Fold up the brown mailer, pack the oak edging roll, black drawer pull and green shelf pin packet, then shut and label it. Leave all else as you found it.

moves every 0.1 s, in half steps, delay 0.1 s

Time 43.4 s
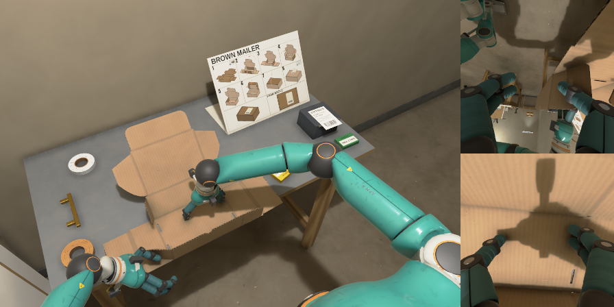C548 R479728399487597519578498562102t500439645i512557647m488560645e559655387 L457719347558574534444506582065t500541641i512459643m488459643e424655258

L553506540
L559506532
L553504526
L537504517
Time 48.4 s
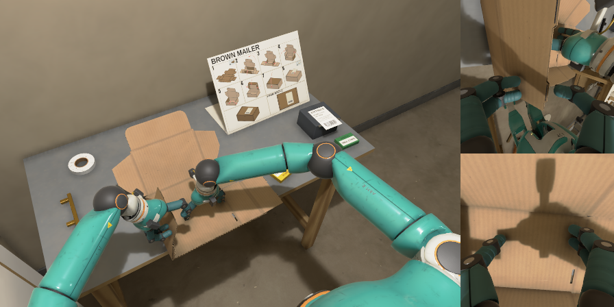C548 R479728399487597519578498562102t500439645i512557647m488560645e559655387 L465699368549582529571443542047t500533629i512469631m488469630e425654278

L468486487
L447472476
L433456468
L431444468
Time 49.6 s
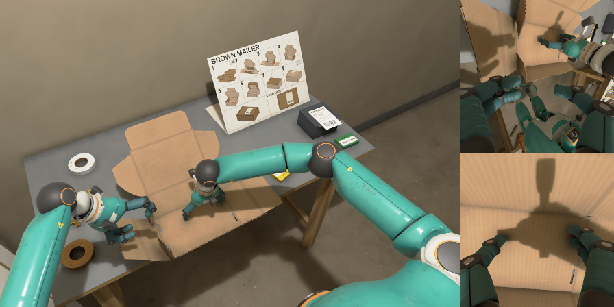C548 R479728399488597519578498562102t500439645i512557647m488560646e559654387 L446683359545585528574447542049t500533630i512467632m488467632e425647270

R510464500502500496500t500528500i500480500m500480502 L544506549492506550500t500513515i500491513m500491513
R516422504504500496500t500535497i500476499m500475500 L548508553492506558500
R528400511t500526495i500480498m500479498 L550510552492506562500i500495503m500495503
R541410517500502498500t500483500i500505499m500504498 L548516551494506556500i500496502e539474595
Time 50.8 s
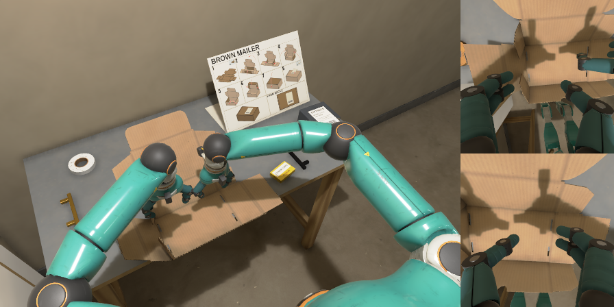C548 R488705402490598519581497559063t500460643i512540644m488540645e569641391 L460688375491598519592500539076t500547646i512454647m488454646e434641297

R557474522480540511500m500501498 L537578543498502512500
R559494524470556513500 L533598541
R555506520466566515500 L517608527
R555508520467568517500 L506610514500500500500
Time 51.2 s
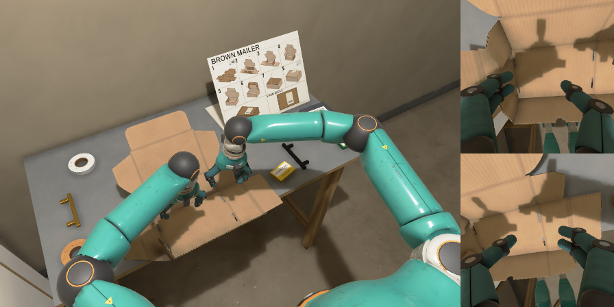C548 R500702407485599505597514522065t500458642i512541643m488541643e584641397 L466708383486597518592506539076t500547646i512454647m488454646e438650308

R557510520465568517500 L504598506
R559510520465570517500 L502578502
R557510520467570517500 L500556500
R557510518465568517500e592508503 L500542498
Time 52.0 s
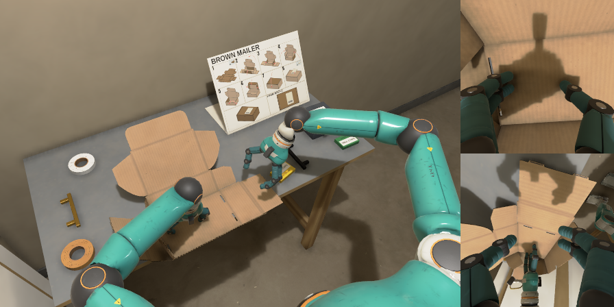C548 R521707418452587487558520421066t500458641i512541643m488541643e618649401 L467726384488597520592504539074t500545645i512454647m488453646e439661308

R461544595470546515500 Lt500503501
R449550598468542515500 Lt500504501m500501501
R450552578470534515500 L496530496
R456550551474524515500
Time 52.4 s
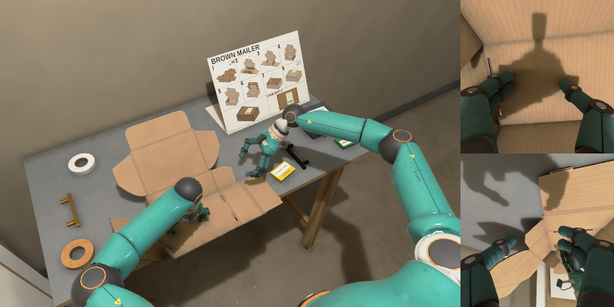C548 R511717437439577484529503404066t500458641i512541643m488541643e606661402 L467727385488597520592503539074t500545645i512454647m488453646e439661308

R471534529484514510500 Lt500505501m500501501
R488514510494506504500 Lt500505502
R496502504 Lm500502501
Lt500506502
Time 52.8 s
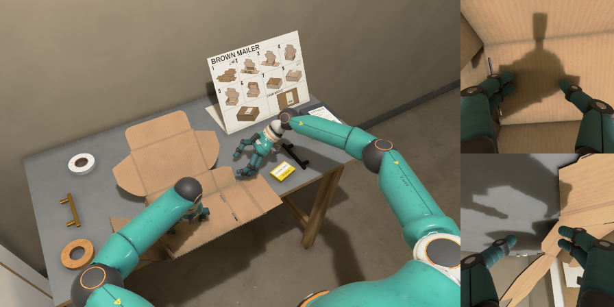C548 R508721440434573482523497403066t500458641i512541643m488541643e601667401 L467726384488597520592503539075t500546645i512454647m488454646e439661308

Lm500501501
hold
R498502504 Lt500506501
R496502506 L498532498
R496502506
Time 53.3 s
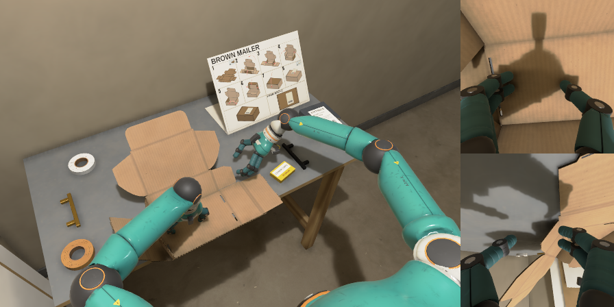C548 R507721440434573482523497403066t500458641i512541643m488541643e601667401 L466726384488597520592503539075t500546646i512454647m488454647e439661308

Lt500506500m500500501
Lt500507500
hold
R492504500
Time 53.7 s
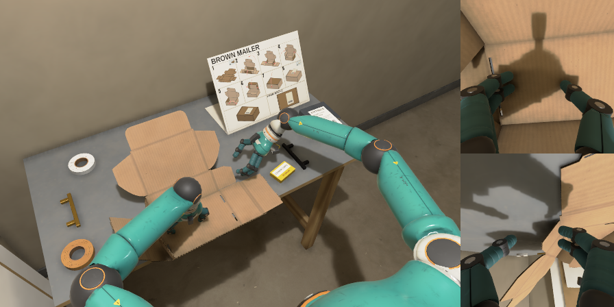C548 R507721440434573482523497403066t500458641i512541643m488541643e601667401 L466726384488597520592503539075t500547646i512454647m488455647e439660308

R478508487 L498532498496500502500m500499501
R461512471 L498534498498500502500
R451514457 L498534498498500502500
R450514450
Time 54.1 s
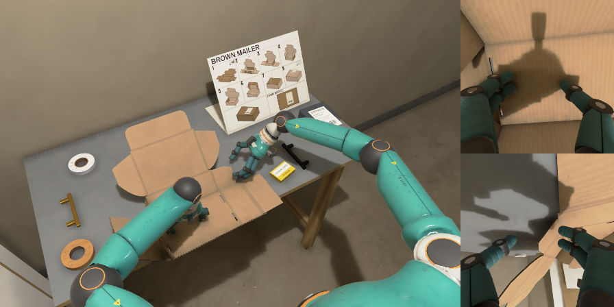C548 R503722436434573482523497403066t500458641i512541643m488541643e599667401 L466726384488597520592503539075t500547646i512454647m488455647e439661308

R468510443 Lm500498501
R490504440
R510500442
R516498441500496500500 Lm500497501
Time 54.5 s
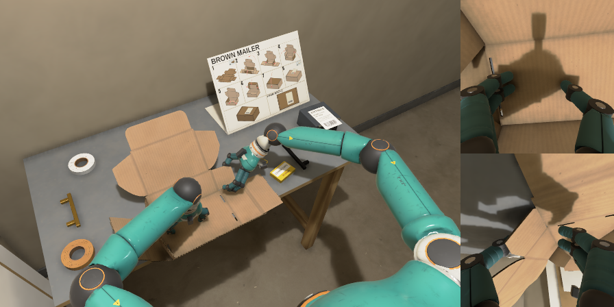C548 R497723422434573483523497403066t500458641i512541643m488541643e603665401 L466726384488597520592503539075t500547646i512454647m488455646e439661308

R508500442506492498500
R492500444510486498500
R470498451512484498500e476478501 Lt500507500m500497501
R451498459512484498500t500503500
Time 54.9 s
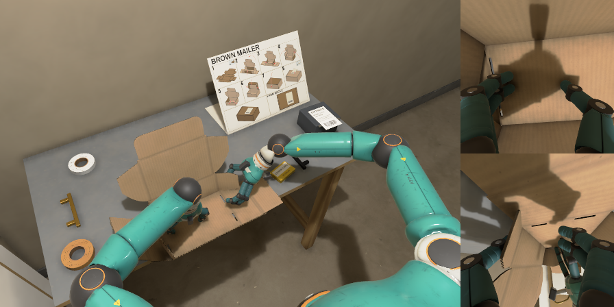C548 R498723411436575483528502404068t500456642i512541643m488541643e606662402 L466726384488597520592503539075t500547646i512454647m488455646e439661308

R441498468512484498500 Lm500497501
R439498470510484500500t500506500
R464504489508492498500 Lt500509500
R482502499
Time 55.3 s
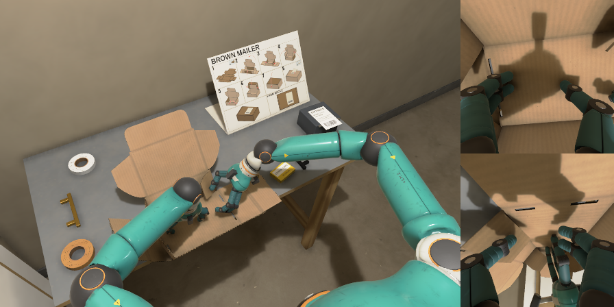C548 R487722403439577483538510408065t500459641i512541643m488541643e595659401 L466726385488597520592503539075t500546645i512454647m488454646e439661308

Lm500497502
R496502502500498500500t500499501
hold
Rt500498500 Lt500508501
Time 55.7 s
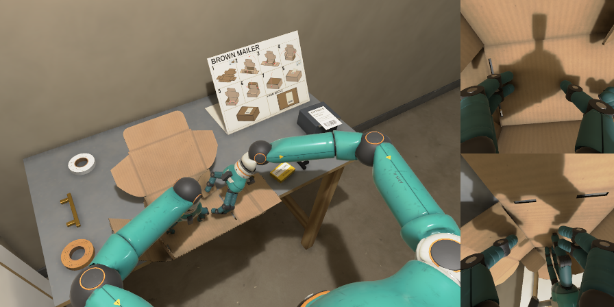C548 R486722403439578484539511409064t500460642i512541643m488541643e594659401 L466726385487597520592504539075t500546645i512454647m488454647e439660308

Rt500498500
hold
R516502508498502500500t500498500
R543498517496502502500 Lt500505500i500501500m500499500
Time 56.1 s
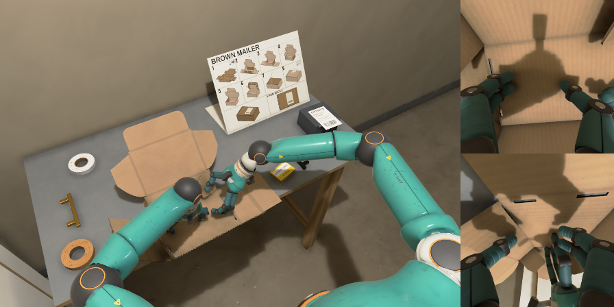C548 R486722402439578483539511409065t500459642i512541643m488541643e595659401 L466726385488597520592504539075t500546646i512454647m488454647e439660308

R571492522492502502500 Lt500499500i500504500m500502500
R591486521488502502500 Lt500495500i500506500m500505500
R601478515486502500500 Lt500494500
R608472507484500498500 Lt500497500i500501500m500505500
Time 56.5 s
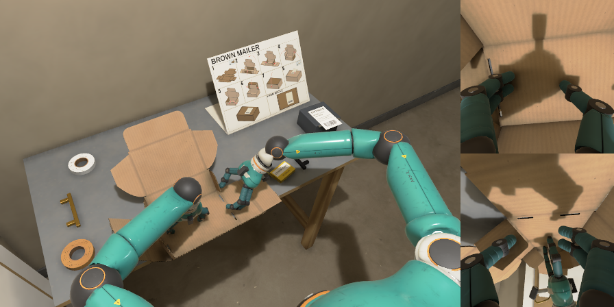C548 R504719406437575480537506407066t500457642i512541643m488541643e614658401 L466726385488597520592503539072t500545645i512458647m488453646e439661308

R606472489486496496500 Lt500499501i500498500m500505501
R601482467490494496500t500501500 Lt500500501m500505501
R594492445494492498500 Lt500501501i500497500m500504501
R586502427496488500500
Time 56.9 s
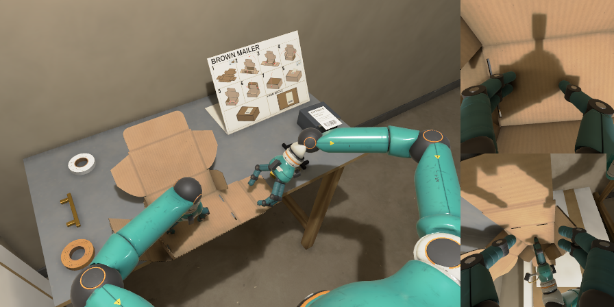C548 R524714403439575473538499408066t500457642i512541643m488541643e630654398 L466727385488597520592503539072t500544645i512458647m488452646e439661308

R571512414496490500500e565476468 Lt500501501m500503501
R555522406496492498500
R519524413496496496500 Lt500502501i500499500
R476524427496498496500
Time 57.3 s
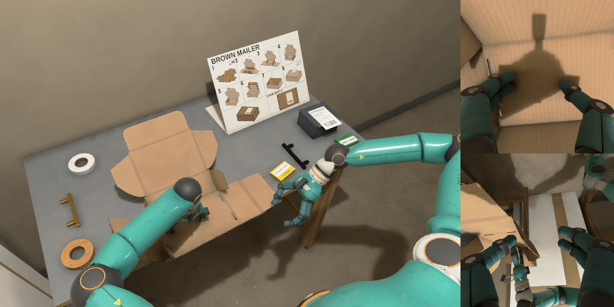C548 R542716382441574468545496411066t500458642i512541643m488541643e646650391 L466727385488597521592503539073t500544645i512456647m488452645e439661308

R441518460496498498500
R426514500 Li500499500
R429508530 Lm500502501
R443504548
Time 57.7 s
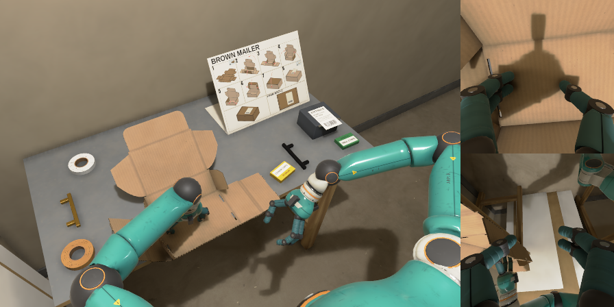C548 R529720376443574466545494411065t500458642i512541643m488541643e633654397 L466727385488597521592503539074t500545645i512455647m488452645e439661308

R447502544t500499500
R441502524
R436502502
R435504482e438500512
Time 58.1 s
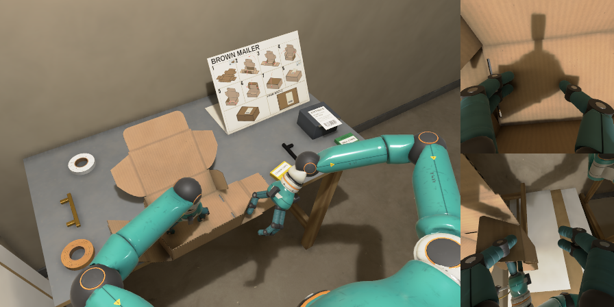C548 R517720382442574466545494411065t500459642i512541643m488541643e622658400 L466727385488597521592503539074t500545645i512455647m488452645e439661308

R439504468
R445504464t500499500
R459506471
R475504483
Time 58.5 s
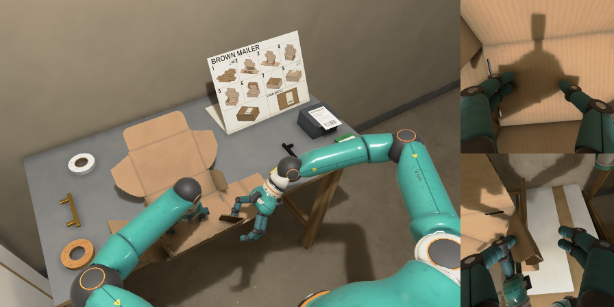C548 R505720375442574466545494411067t500457642i512541643m488541643e610657402 L466727385488597521592503539074t500545645i512455647m488452645e439661308

hold
R496502500
hold
Rt500501500
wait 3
R498504500
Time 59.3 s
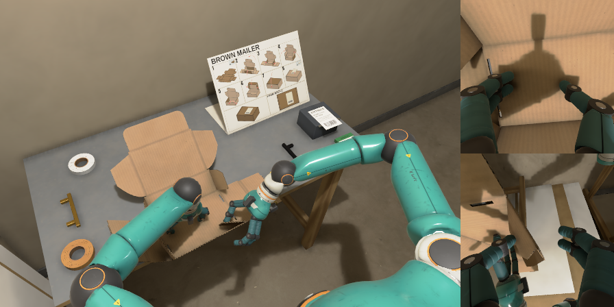C548 R503720374442574466545494411067t500457642i512541643m488541643e609657402 L466727385488597521592503539074t500545645i512455647m488452645e439661308

Rt500502500
hold
hold
hold
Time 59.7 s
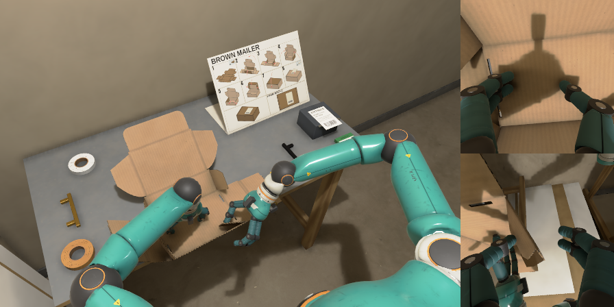C548 R503720374442574466545494411066t500458642i512541643m488541643e609657402 L466727385488597521592503539074t500545645i512455647m488452645e439661308

R517500523t500495505i500506504m500505504
R533494545500498500500t500487505i500514504m500513504
R542480553t500478503i500519503m500516503
R538466551498498502500t500471499i500524500m500522501
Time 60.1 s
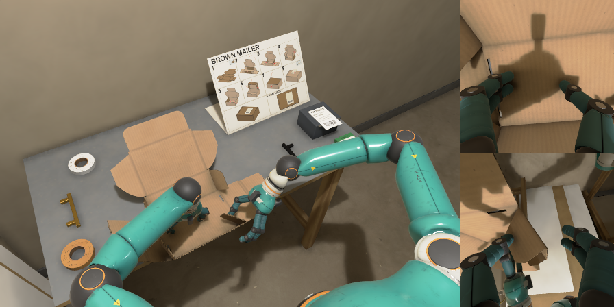C548 R509718381442574465546494411090t500445646i512553647m488552647e616657401 L466727385488597521592503539074t500545645i512455647m488453645e439661308

R522446549494500506500t500481500i500517501m500518501
R499434548488500514500t500491500i500512500
R474442561479502529500t500496499i500506499m500507499
R454462577469504539500t500498499i500503499
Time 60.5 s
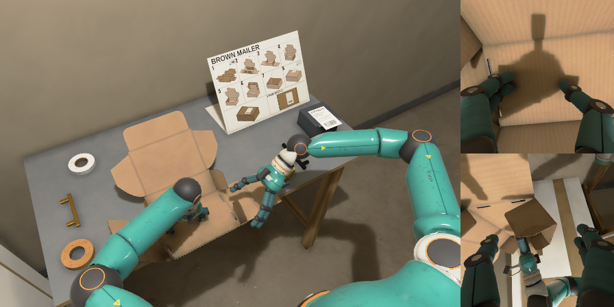C548 R511706390436567461547493412126t500426646i512572647m488570647e621656400 L466727385488597521592503539074t500545645i512455647m488453645e439661308

R443480588463504547500
R441494588463502549500
R452506572469502541500m500501500
R465512549477504529500
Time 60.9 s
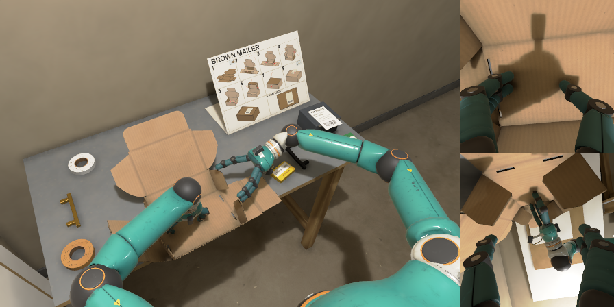C548 R499701409418526449549485414126t500424645i512574646m488573646e609679399 L466727385488597521592503539074t500545645i512455647m488453645e439661308

R479512527488502516500
R490508510496502506500
R496504504
hold
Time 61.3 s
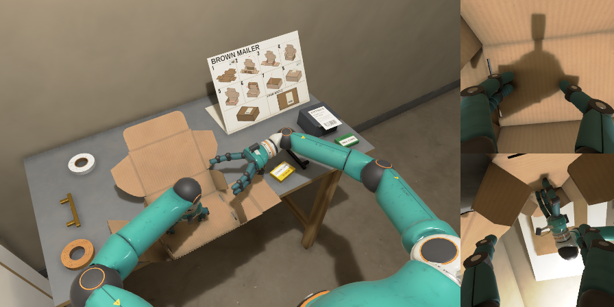C548 R496702412416517449549484414126t500424645i512574646m488574646e605683398 L466727385488597521592503539074t500545645i512455647m488453645e439661308

hold
hold
R498508504496500496500
R496516504492500494500
R494524502486502492500
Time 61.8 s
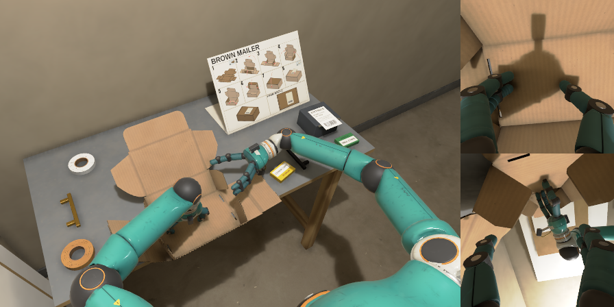C548 R496703412416517448548481415126t500424645i512574646m488574646e604684398 L466727385488597521592503539074t500545645i512455647m488453645e439661308

R496532500482504489500
R502526494488504492500
R508516486
R515512478502498500500t500502501
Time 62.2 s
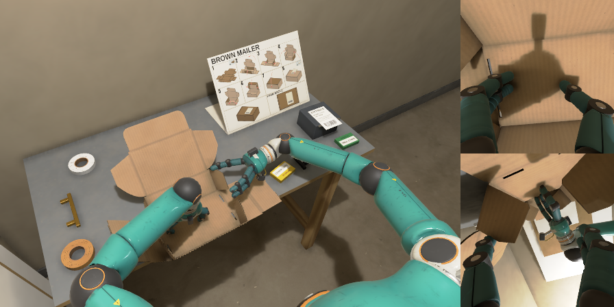C548 R496707411415516449545472415126t500423644i512574646m488574646e606686397 L466727385488597521592503539074t500545645i512455647m488453645e439661308

R517512473504498500500
R519514469502498500500
R519516469500498498500t500503502
R515520478500498500500t500503502
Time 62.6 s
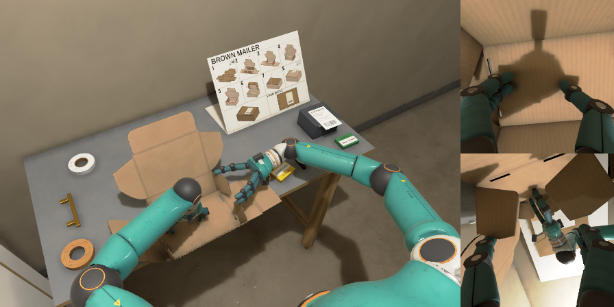C548 R501706405415517450547478414126t500425645i512574646m488574646e614686396 L466727385488597521592503539074t500545645i512455647m488453645e439661308

R510524484504496502500t500502501
R508526492508496504500
R504528498510496504500
R502526500510496504500t500498499
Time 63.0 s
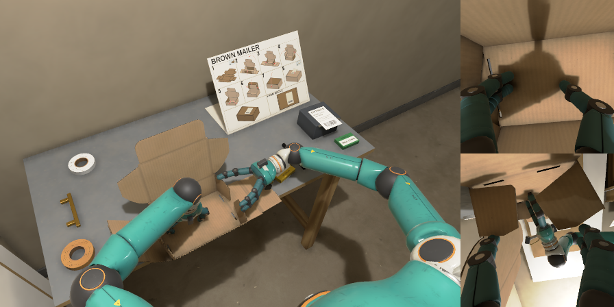C548 R502709402415516449549489414126t500429647i512574646m488574646e616689395 L466727385488597521592503539074t500545645i512455647m488453645e439661308

R500522502506496502500t500497498
R500520502502498498500t500496498
Ri500497501
Ri500496502
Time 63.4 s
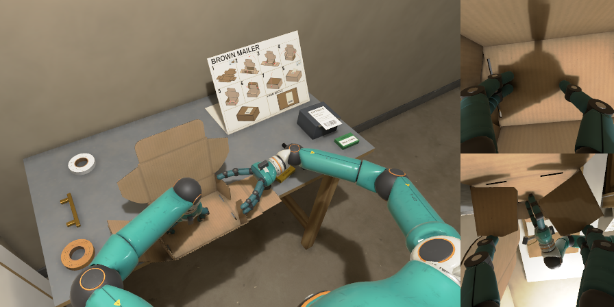C548 R503709402416516448551492414126t500426645i512577645m488574646e616689395 L466727385488597521592503539074t500545645i512455647m488453645e439661308

Rt500498499i500495502
R498520504t500504500i500491502m500495500
R496520506t500512500i500484501m500487500
R496522506t500513500
